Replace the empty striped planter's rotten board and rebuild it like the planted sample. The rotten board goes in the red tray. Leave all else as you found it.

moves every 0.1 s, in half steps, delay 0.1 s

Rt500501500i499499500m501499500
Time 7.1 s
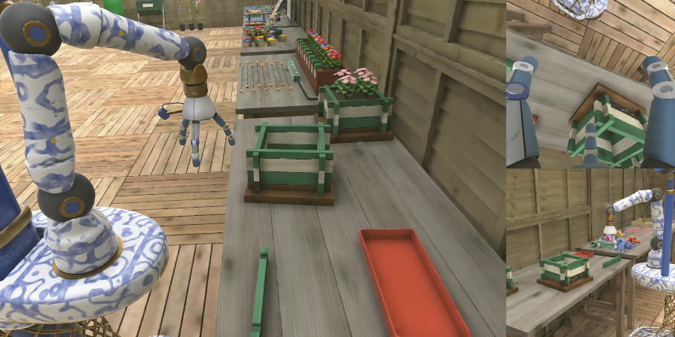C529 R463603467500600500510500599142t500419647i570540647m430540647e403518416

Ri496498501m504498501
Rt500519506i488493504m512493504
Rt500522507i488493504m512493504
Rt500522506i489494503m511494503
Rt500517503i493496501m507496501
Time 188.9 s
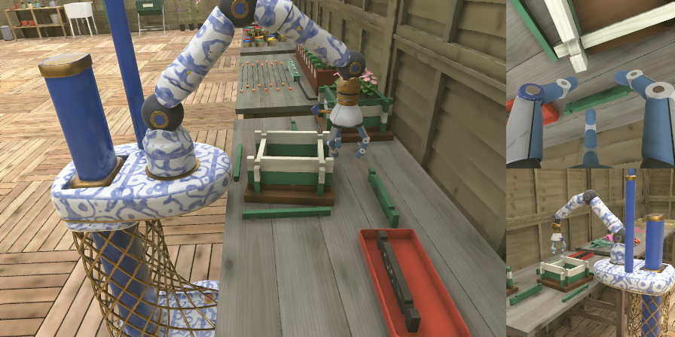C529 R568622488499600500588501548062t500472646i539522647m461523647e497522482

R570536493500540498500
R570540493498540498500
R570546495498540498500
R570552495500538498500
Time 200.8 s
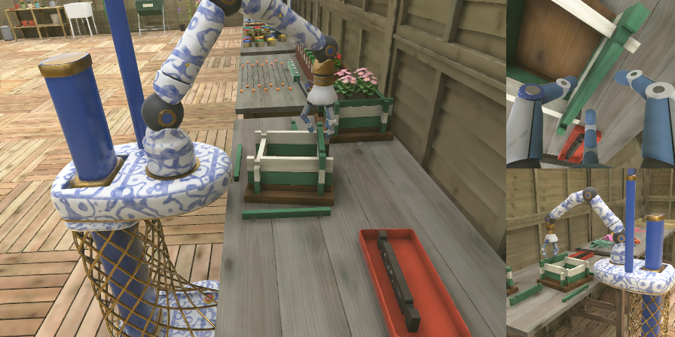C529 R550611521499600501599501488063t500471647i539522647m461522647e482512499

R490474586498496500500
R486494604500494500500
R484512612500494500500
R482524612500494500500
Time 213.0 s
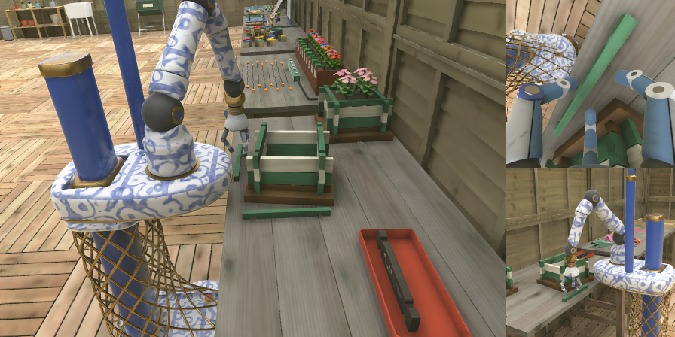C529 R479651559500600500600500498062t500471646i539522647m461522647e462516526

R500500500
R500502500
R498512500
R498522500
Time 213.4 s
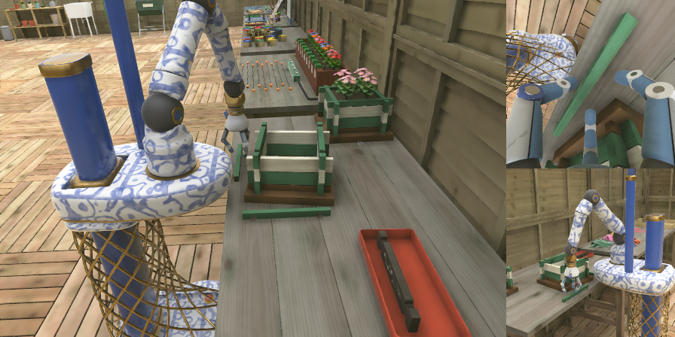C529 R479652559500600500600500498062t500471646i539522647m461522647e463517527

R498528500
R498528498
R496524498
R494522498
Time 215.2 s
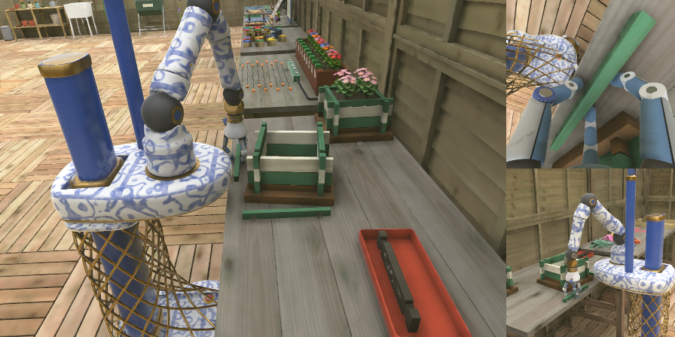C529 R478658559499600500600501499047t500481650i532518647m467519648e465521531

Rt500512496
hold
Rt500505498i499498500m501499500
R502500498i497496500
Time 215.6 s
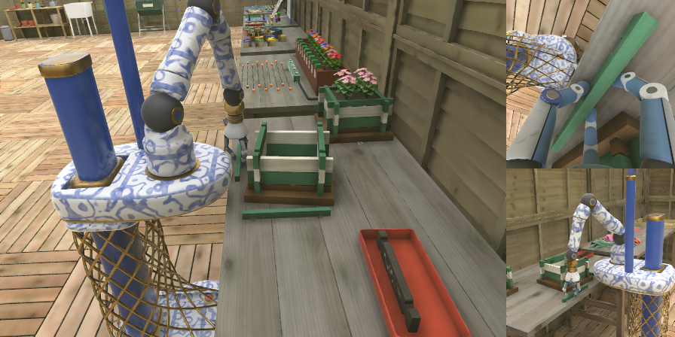C529 R478658559499600500600501499041t500490648i532519647m467520647e465521531

R502486500t500503498
R502464500
R500438500
R502418498500498500500i499497500m501497500
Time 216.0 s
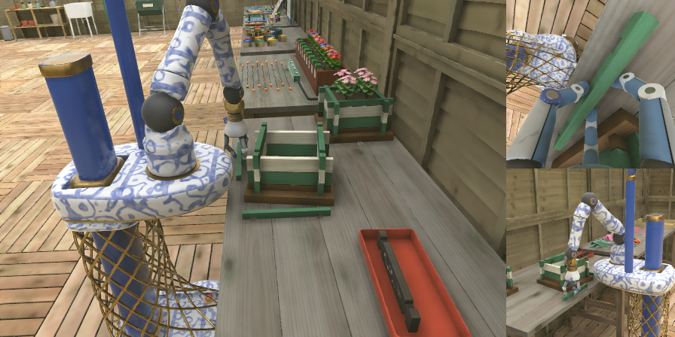C529 R478654559500600500600500499040t500489647i530518648m467520648e462516527

R506402496500494500500
R512392496500490500500
R516388494498486500500
R520386492498482500500
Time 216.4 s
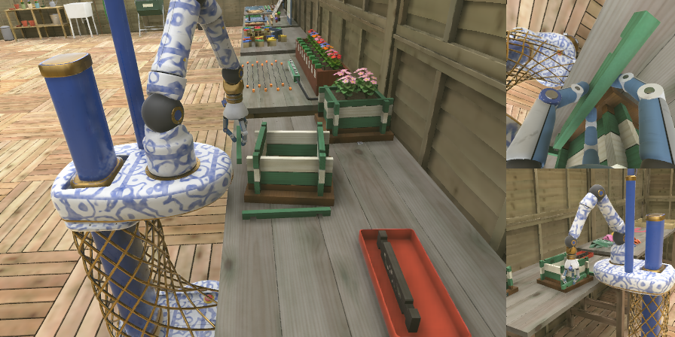C529 R480633558500600501600500504040t500489647i530518648m467520648e456505511

R526388490498476500500
R532390487498472500500
R536396485500466500500
R540404483500462500500
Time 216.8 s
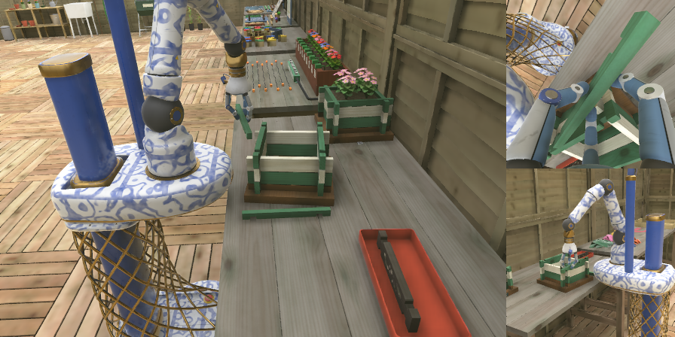C529 R485610556500600501598500522040t500489647i530518648m467520648e450500498

R544416483498460500500
R544430483498460500500
R544444483498460500500
R544454481500460500500
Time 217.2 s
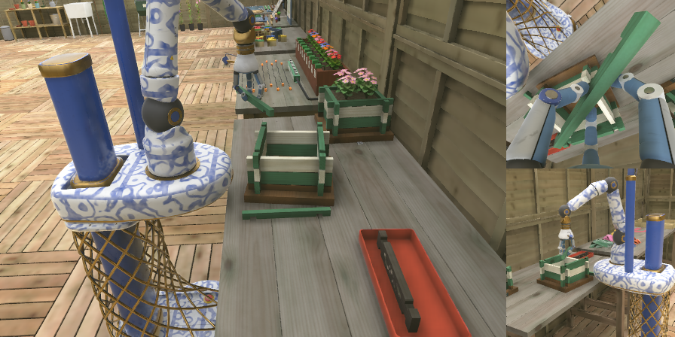C529 R494593552500600501587500549040t500489647i530518648m467520648e449498492

R544464481500460500500
R542472481500460500500
R542482483498460500500
R542490481498460500500
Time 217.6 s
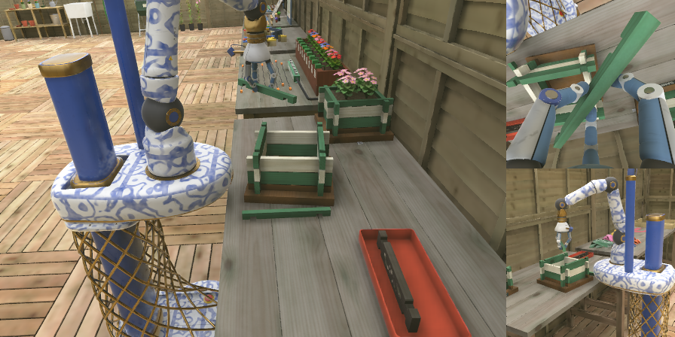C529 R502586549499600501569500572040t500489647i530518648m467520648e451499492

R544498481500460498500
R542506481500460498500
R542520481500460500500
R542534481500460500500
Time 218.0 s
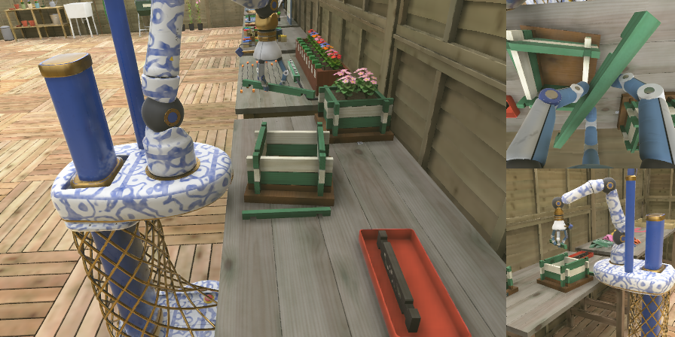C529 R511586545500600501546500589040t500489647i530518648m467520648e455500493

R542556483500462500500
R536574483500464498500
R528584487500474498500
R516580492500484498500
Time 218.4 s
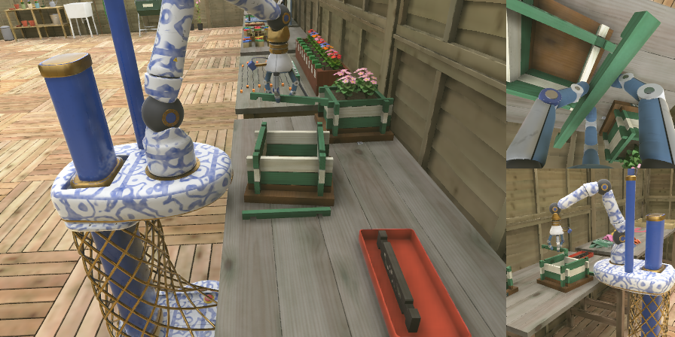C529 R520599541499600501521500598040t500489647i530518648m467520648e463503497

R506564496500492500500
R502546498
R500522500
R500506500
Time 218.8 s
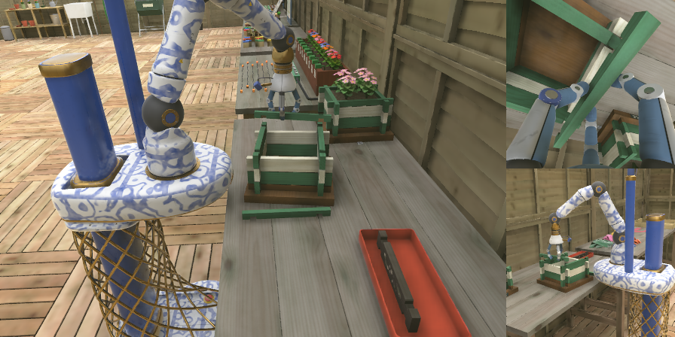C529 R521612541499600500516500599040t500489647i530518648m467520648e468505499

hold
hold
R496502500506498494500
R492504500510498488500
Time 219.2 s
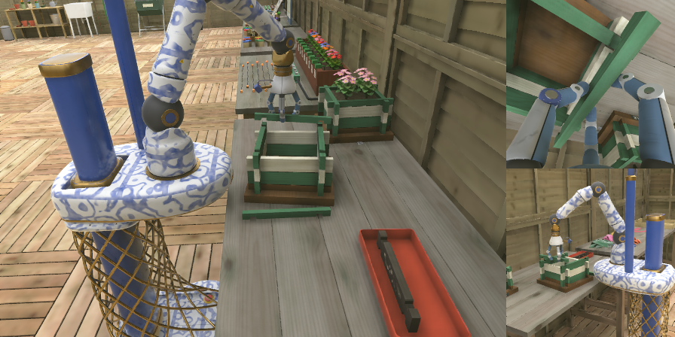C529 R521612541501600502515498599040t500489647i530518648m467520648e467505499

R492508498508498490500
R498512498
R502516500
R500518500
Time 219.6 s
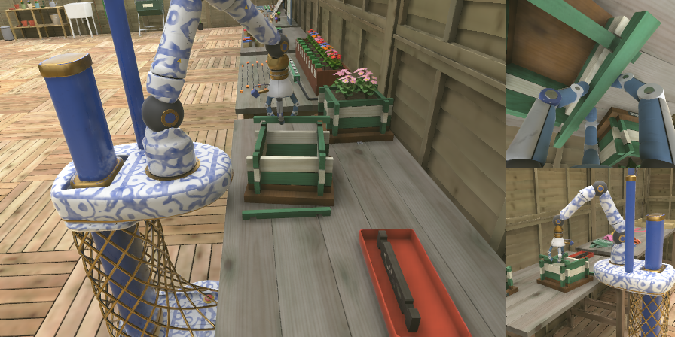C529 R521615541505600505514494599040t500489647i530518648m467520648e466504498

R498518500
R500518500e506504512
R500518500e504504512
R498516500
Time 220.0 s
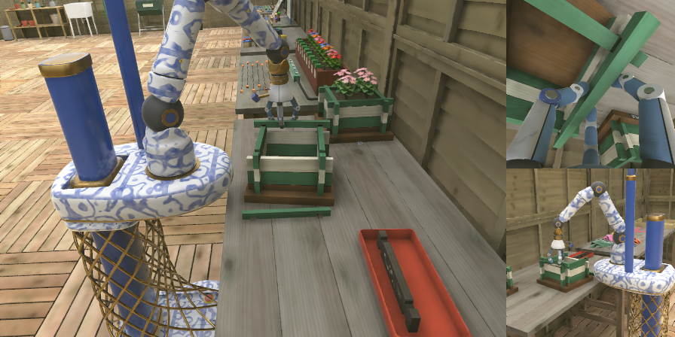C529 R520619541505600505514494599040t500489647i530518648m467520648e467505500

R500516498
R500514498
R500510500
hold
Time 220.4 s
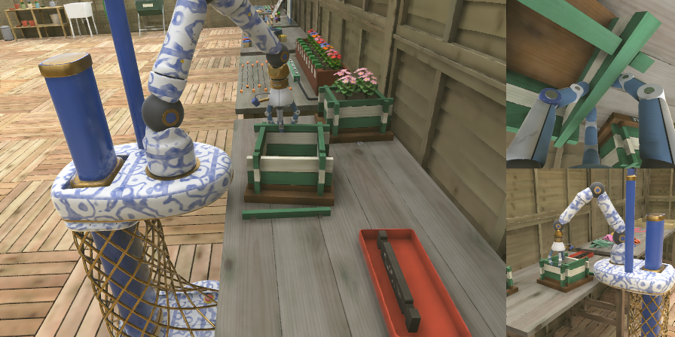C529 R520622541505600505514494599040t500489647i530518648m467520648e468506501

hold
hold
Rt500495499i507504500m493504500
Ri508504500m492505500
Rt500495499i508505500m492505500
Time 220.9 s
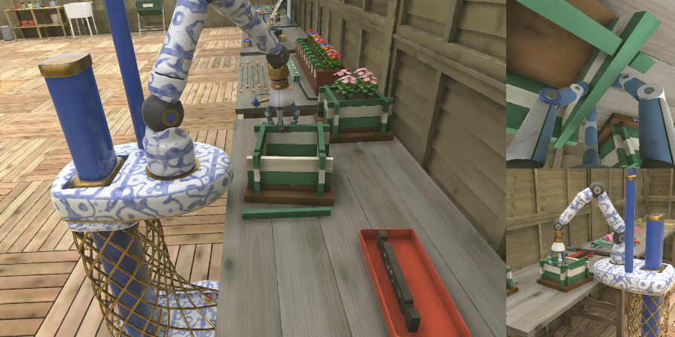C529 R520622541505600505514494599045t500487647i532519648m465521648e468506501

Rt500495499i507504500m496502500
Rt500494499i503502499m500499499
Rt500493500
Rt500491501
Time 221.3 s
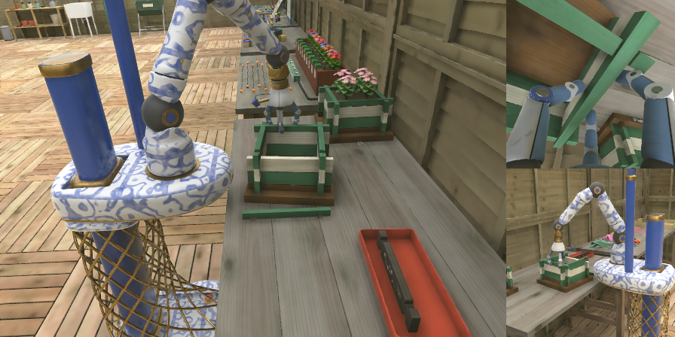C529 R520622541505600505514494599059t500479646i539523647m461523647e468506501

Rt500492501i500499499
hold
Rt500498500
hold
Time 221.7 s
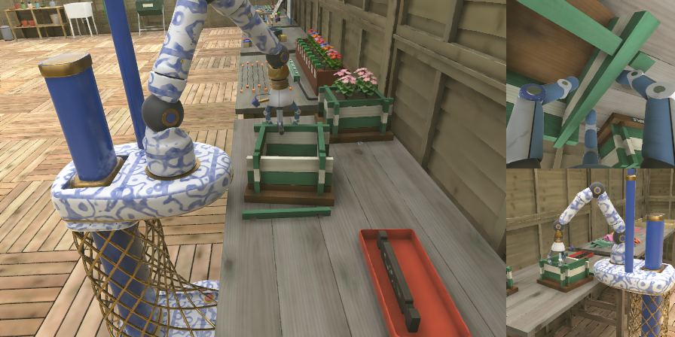C529 R520622541505600505514494599063t500472647i539522646m461523647e468506501

hold
R500482500
R500462498
R500452492
R498454484
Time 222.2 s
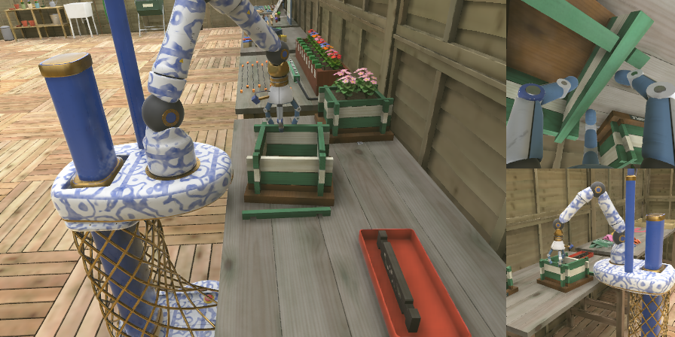C529 R520617541505600505514494599063t500472647i539522646m461523647e465504499

R495464462500498502500
R491474436498496502500
R488480412498494502500
R486484396498494502500
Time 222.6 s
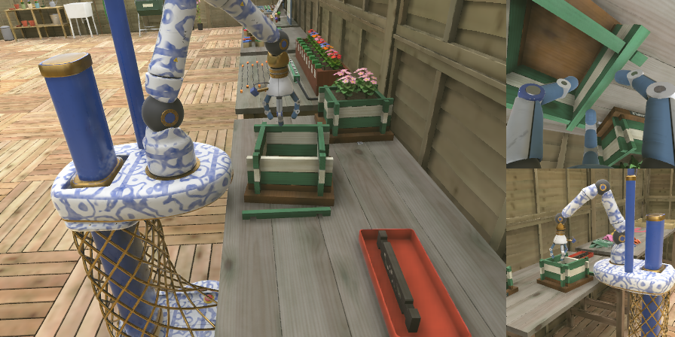C529 R519609528504600505512494599063t500472647i539522646m461523647e459500491

R486490388496494502500
R486496386496494504500
R486500386496494504500
R486504386496494502500
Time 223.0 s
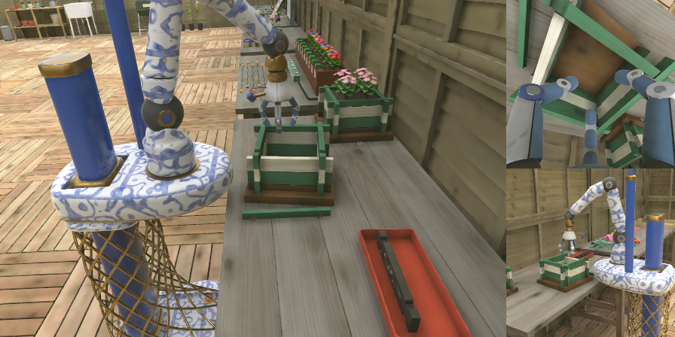C529 R516608508502600504508496600063t500472647i539522646m461523647e452498483

R486510384496494502500
R486518386496494502500
R488530392494494502500
R488546400494494502500
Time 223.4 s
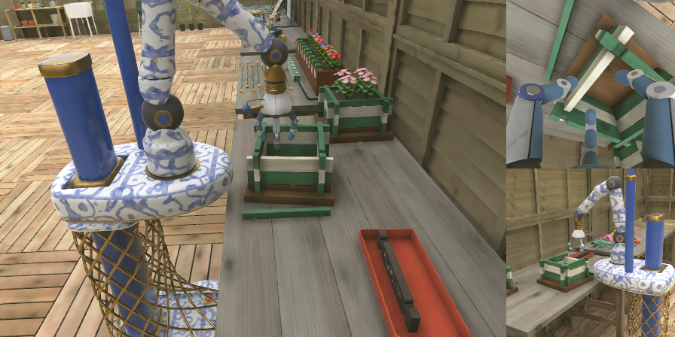C529 R513611484501600503503497600063t500472647i539522646m461523647e450497479

R490568418496494502500
R493586438
R495602460498498502500
R498608476
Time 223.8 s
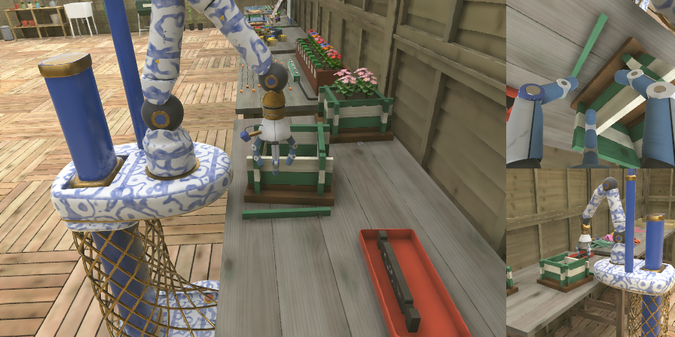C529 R511626469500600501500499600063t500472647i539522646m461523647e465501478

R498602488e596542498
R498588496e582542494
R498566500498500498500
R500546500
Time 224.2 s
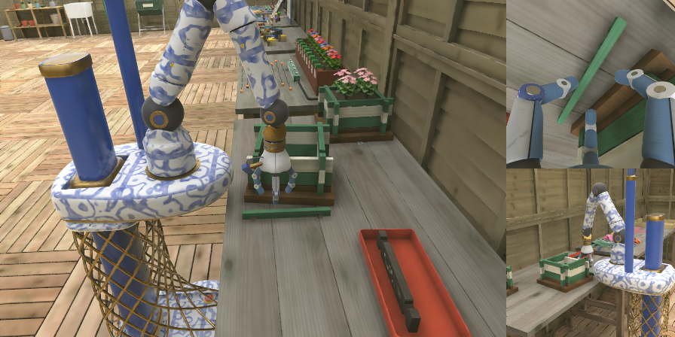C529 R511646467499600501500499600063t500472647i539522646m461523647e482510476

R500524500
hold
hold
hold
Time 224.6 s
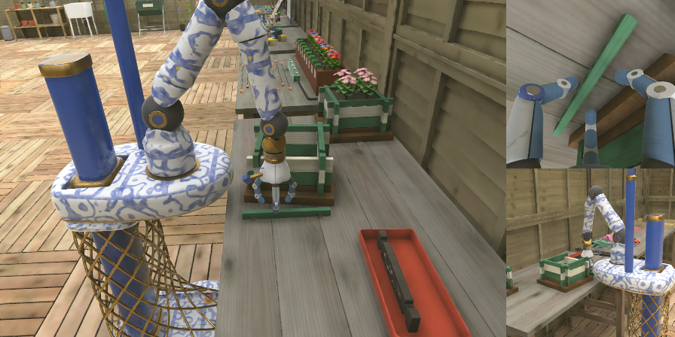C529 R511650466500600500500500600063t500472647i539522646m461523647e485511475

R500512500
R500526500
R500530500
R500526498
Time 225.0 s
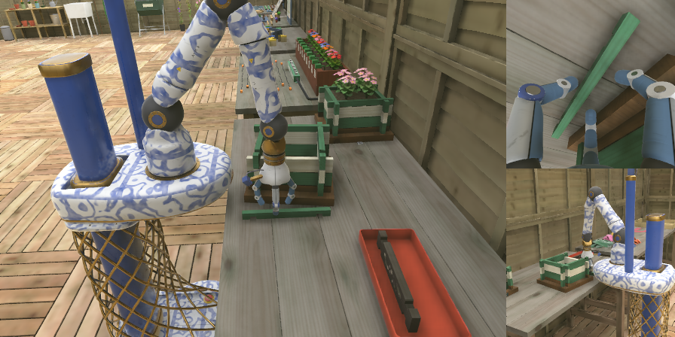C529 R511654466500600500500500600063t500472647i539522646m461523647e489514474

R498524496
R500522494
R500514496
hold
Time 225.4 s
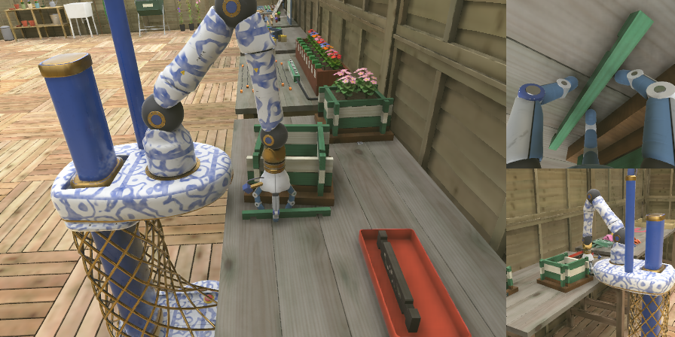C529 R511659466500600500500500600063t500472647i539522646m461523647e492517471

hold
Rt500505502i494497501m502499500
Rm506496501
Rt500505502i494497501
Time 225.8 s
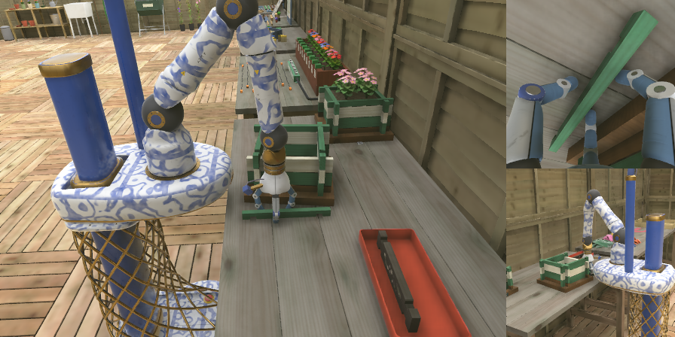C529 R511659465500600500500500600060t500473648i537521647m461523647e492517471

Rt500506501i493497500m505497500
Rt500506501i493496500
Rt500506501i493496500
Rt500507500i493496499
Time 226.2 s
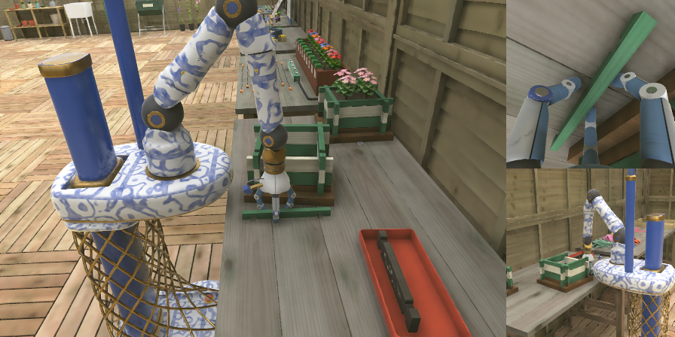C529 R511658465500600499500501600048t500477650i529517647m467519647e492517472

Rt500509499i494497499
Rt500513496
Rt500515494i498499500
Rt500517491i499499500
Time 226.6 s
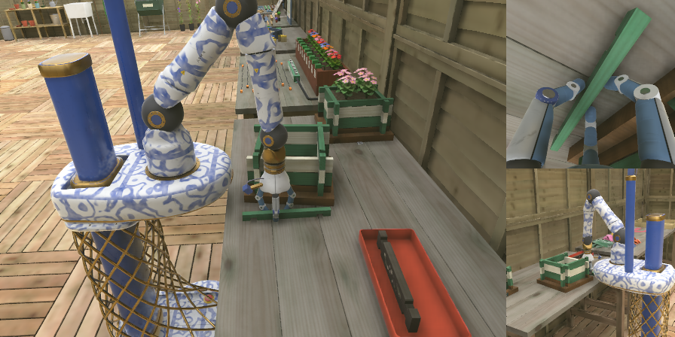C529 R511658465500600499500501600037t500486649i523515647m467519647e492517472

Rt500516491i499496500m501499500
R500498500t500515491i499493499
R500484500t500513493i498490498
R500464500t500511495i497489498m501495500
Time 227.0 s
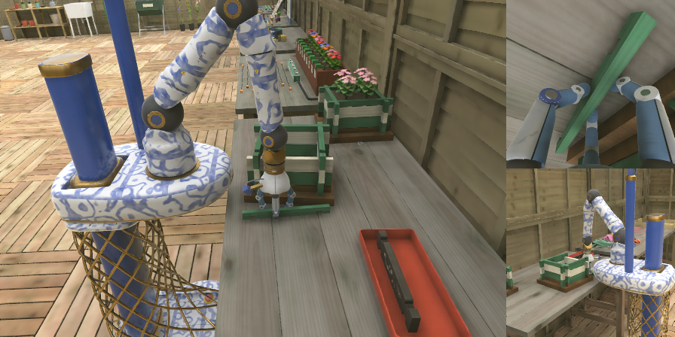C529 R511658466500600500500500600036t500492645i524518647m467523647e491516472

R500438502t500508497
R502418504t500506499i497490498
R502400504
R502392506500502500500
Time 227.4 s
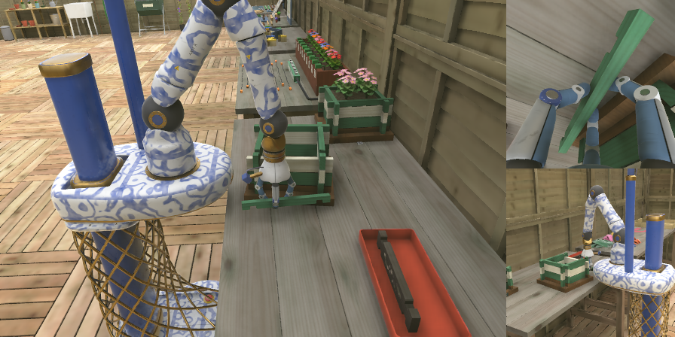C529 R511644466500600500500500600036t500490647i524516647m468523648e477506477

R502386510500504500500
R502386516
R504390524500504502500
R507394532500508502500
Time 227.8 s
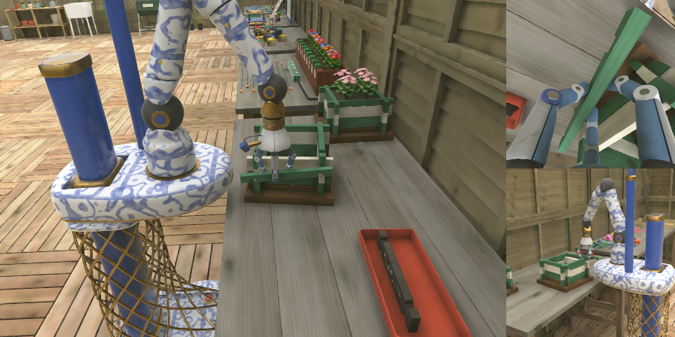C529 R511621469501600500502500600036t500490648i524516647m468522648e455498478

R509406542500510502500
R509426552500512500500
R509458562502514500500
R511488566502514500500
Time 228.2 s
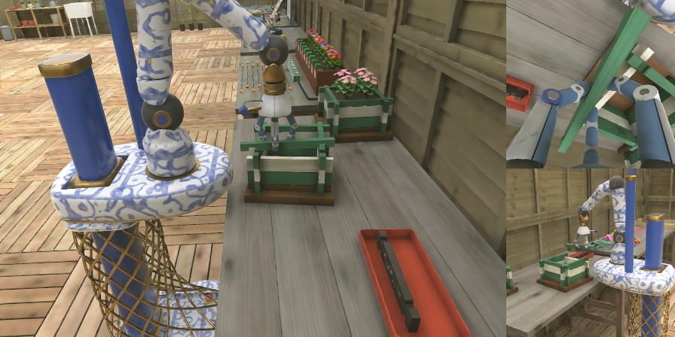C529 R513603478501600500509500600036t500490648i524516647m468522648e444497478

R511520564502514502500
R509540558502512502500
R505544540502508500500
R502538522
